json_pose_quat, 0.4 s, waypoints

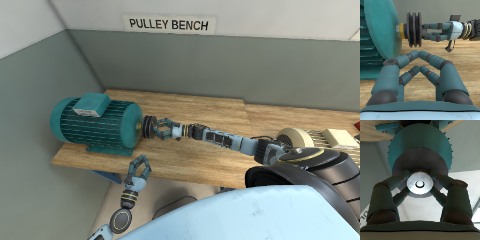R 502 -52 952, 49 87 0, -87 48 10, 35, tips 19 -26 130, 19 26 131, -19 26 131, -19 -26 131. L 369 54 925, 85 -52 -10, -52 -85 -1, 0, tips 18 4 130, 19 -9 131, -19 -7 131, -19 6 130. Base. Head -22 52. Camera 122 -28 1484, 57 -23 -79, -38 -93 0
{"right": {"position": [0.502, -0.052, 0.952], "rotation": [0.592, -0.327, 0.625, 0.388], "gripper": 0.035, "thumb": [0.019, -0.026, 0.130], "index": [0.019, 0.026, 0.131], "middle": [-0.019, 0.026, 0.131], "ring": [-0.019, -0.026, 0.131]}, "left": {"position": [0.369, 0.054, 0.925], "rotation": [0.177, 0.713, -0.205, 0.647], "gripper": 0.000, "thumb": [0.018, 0.004, 0.130], "index": [0.019, -0.009, 0.131], "middle": [-0.019, -0.007, 0.131], "ring": [-0.019, 0.006, 0.130]}, "base": [0.000, 0.000, 0.000], "head": [-0.387, 0.907]}

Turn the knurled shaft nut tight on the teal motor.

{"right": {"position": [0.502, -0.054, 0.953], "rotation": [0.333, 0.014, 0.708, 0.623], "gripper": 0.020, "thumb": [0.019, -0.017, 0.128], "index": [0.019, 0.009, 0.126], "middle": [-0.019, 0.010, 0.126], "ring": [-0.019, -0.009, 0.126]}, "left": {"position": [0.369, 0.053, 0.925], "rotation": [0.177, 0.714, -0.206, 0.646], "index": [0.019, -0.006, 0.129], "middle": [-0.019, -0.003, 0.129], "ring": [-0.019, 0.003, 0.129]}, "head": [-0.396, 0.902]}
